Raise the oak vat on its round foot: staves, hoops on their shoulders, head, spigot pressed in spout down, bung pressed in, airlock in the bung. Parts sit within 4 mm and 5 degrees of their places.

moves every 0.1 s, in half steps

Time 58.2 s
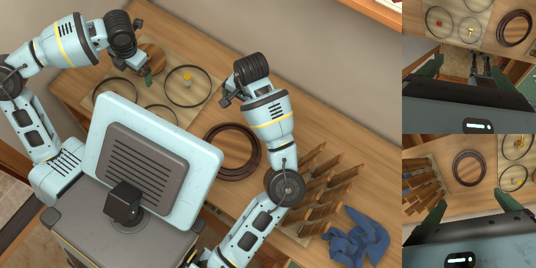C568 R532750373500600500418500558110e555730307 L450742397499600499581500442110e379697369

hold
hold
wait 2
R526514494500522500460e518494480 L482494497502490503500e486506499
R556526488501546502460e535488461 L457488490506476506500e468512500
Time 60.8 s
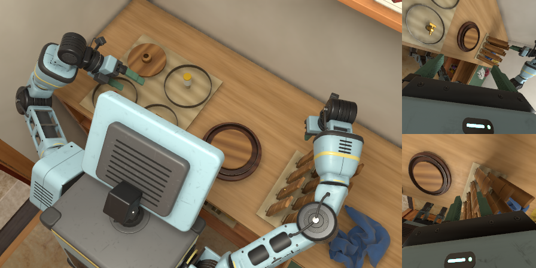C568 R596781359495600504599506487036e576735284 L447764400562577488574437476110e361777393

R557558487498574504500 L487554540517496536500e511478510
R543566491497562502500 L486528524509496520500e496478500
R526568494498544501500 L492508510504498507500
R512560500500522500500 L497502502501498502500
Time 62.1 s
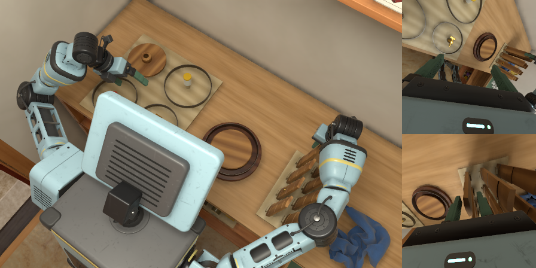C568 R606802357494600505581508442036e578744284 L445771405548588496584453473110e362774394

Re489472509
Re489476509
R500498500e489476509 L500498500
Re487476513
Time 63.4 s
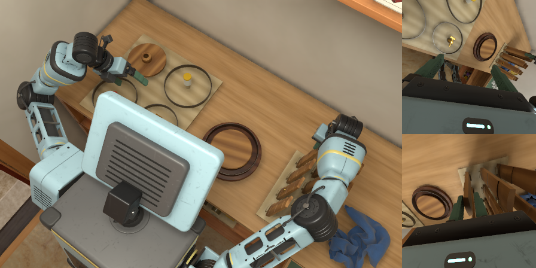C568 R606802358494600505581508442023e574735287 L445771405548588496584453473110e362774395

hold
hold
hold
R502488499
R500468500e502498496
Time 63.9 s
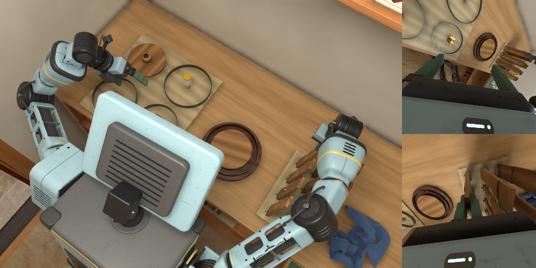C568 R606801357494600505581508442010e574735287 L445771405548588496584453473110e362774395

R500450500e503496494
R497446499e501492497
R485456502e500490493
R464472505e505492485
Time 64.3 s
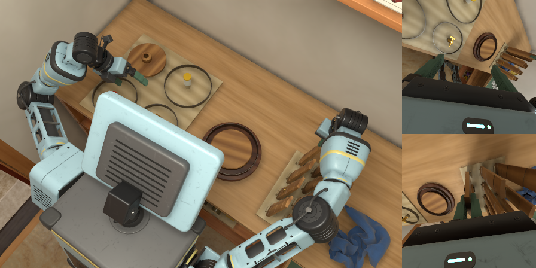C568 R605791358494600505581508442010e574733286 L445771405548588496584453473110e362774395

R434490506498494501500e509498476
R405502508500484500500e511496475
R393504496500476500500
R401502470500472500500
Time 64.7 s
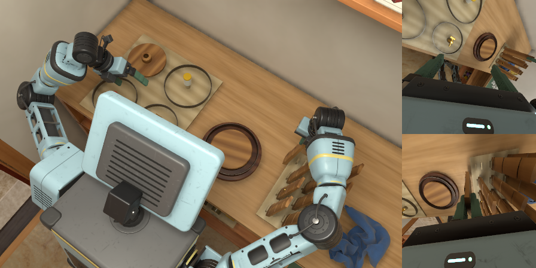C568 R589790359494600504585507449010e576731280 L445771405548588496584453473110e362774395

R414500449498468501500
R419500441499466503500
R414500460499464503500
R402500495498462501500e488484512
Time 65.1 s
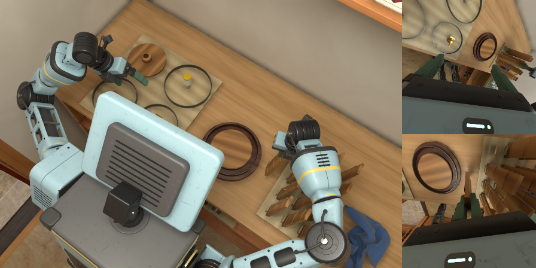C568 R568791348494600502596507473010e578728270 L445771405548588496584453473110e362774395

R391500525500460500500e476480542
R384500539500460500500e468484563
R383502539497460499500e462486569
R383496539500460500500
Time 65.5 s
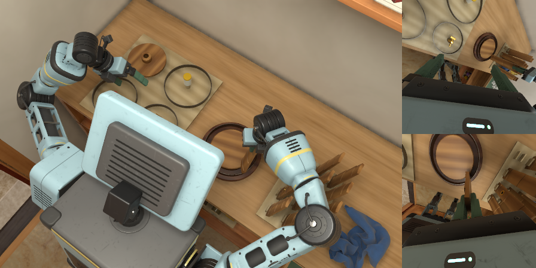C568 R546791354494600500600506499010e571725283 L445771405548588495584453473110e362774395

R385500540500466500500
R387504548500472500500
R400502550500482500500
R419502543501492502500
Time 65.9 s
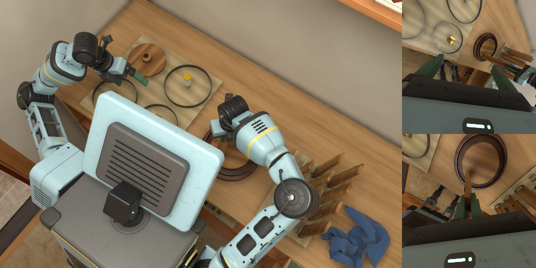C568 R519791364495600498597505524010e560724299 L445771405548588496584453473110e363774395

R447502529e463498536
R479502512
hold
hold
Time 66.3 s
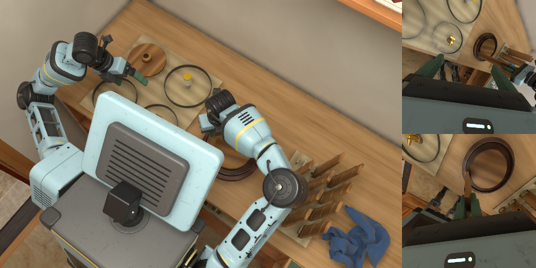C568 R512792368494600499597506525010e555724304 L445771405548588496584453473110e362774395

R500500500
R500504500
R499510498
R501518497502500499500
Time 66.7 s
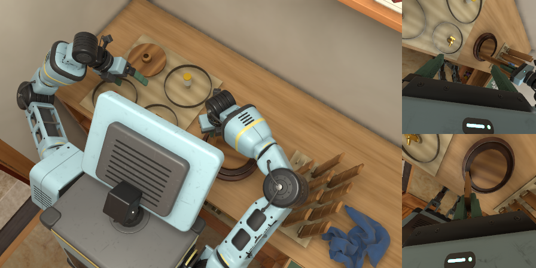C568 R512792368494600499597506525010e555724304 L445771405548588496584453473110e362774395

R502526499
R502526499
R500520500
R500514500
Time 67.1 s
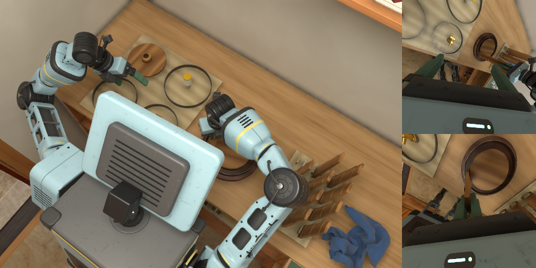C568 R513798368495600499597505525010e556726304 L445771405548588496584453473110e362774395

R500510500
R500506500
hold
hold
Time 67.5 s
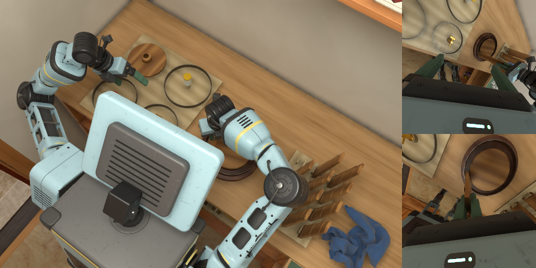C568 R513799368495600499597505525010e556727305 L445771405548588496584453473110e362774395

R500502500500498500526
hold
R500500500500500500500
hold
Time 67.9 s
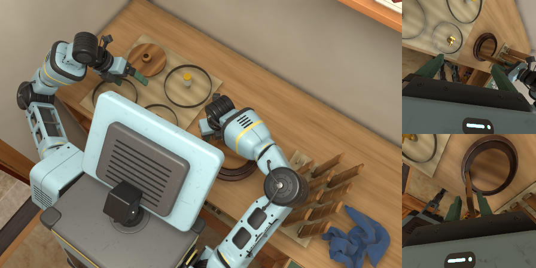C568 R513799368495600499597506525036e556727305 L445771405548588496584453473110e362774395

R502486499
R503462501
R506444499500502500500
R509438495500504500500
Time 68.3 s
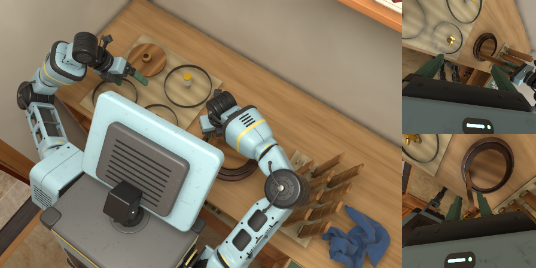C568 R513791368495600499597505525036e556725303 L445771405548588496584453473110e362774395

R523448480500508500500
R543470458500514500500e530478449
R564486439500522500500e545482431
R580494423498530501500e556488411
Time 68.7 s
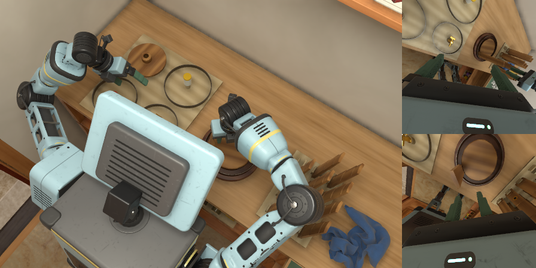C568 R524785358495600500599505512036e562720292 L445771405548588496584453473110e362774395

R588500413498536501500e561496399
R589498410500540500500e555498388
R590502409498542501500e549508387 Le496498498
R589500410499544503500e541516385
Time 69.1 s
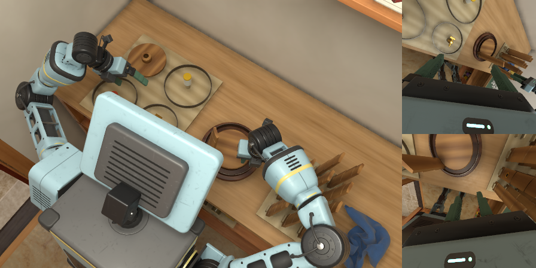C568 R544785338493600502598507482036e574720269 L445771405548588496584453473110e362773394

R589500410498542501500e538532387
R590496412500540500500e535548386
R590498412498538501500e529560392
R590498412500536500500e520568397
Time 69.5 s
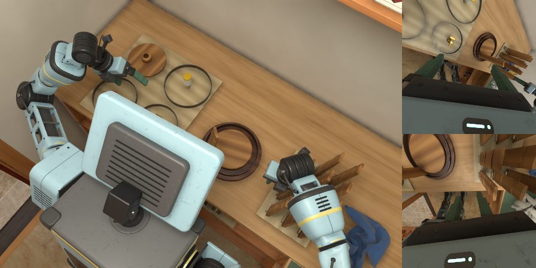C568 R563784319493600504588508453036e581730244 L445771405548588496584453473110e362773394

R576512425497528499500e512560414
R555522447497520499500
R530538473499512498500
R511556491
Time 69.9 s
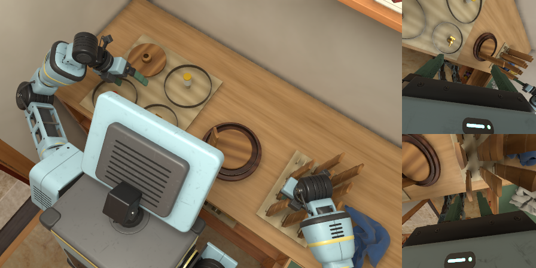C568 R573791309494600505581508442036e583740230 L445771405548588496584453473110e362773394

R498560501500500500500
R497558502
R497544502
R498522501
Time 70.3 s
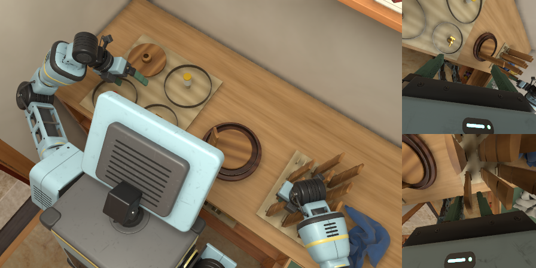C568 R572802310493600505581508442036e584745230 L445771405548588496584453473110e362773394

hold
hold
R500498500500500500464
hold
hold
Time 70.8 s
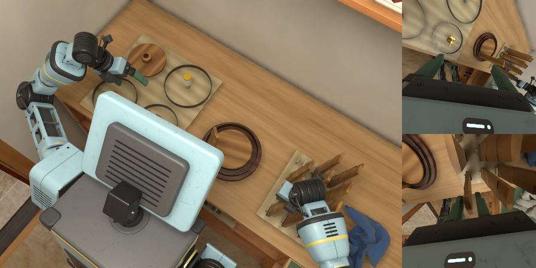C568 R572802310494600505581508442022e584745230 L445771405548588496584453473110e362773394

hold
hold
hold
R500496500
R500480500
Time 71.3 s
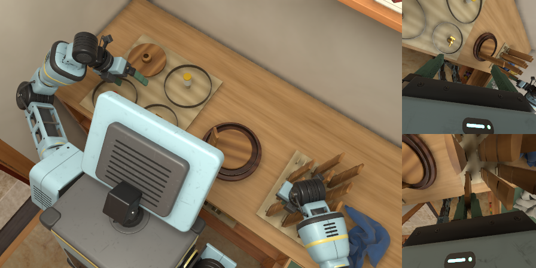C568 R572801310494600505581508442010e584745230 L445771405548588496584453473110e362773394

R500460500
R500448500
R498448504e496476505
R483462515e493472520
